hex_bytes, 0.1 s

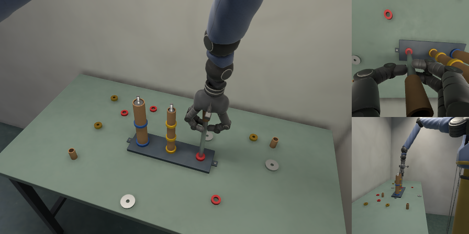R 116 673 613, -5 100 3, -95 -6 30, 7, tips 0 -18 156, 15 11 158, -15 12 157. Base. Camera 859, 2 71 71, 100 -2 0

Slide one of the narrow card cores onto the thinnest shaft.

8058067F0800800800E348007C381380084C806800840806800800800
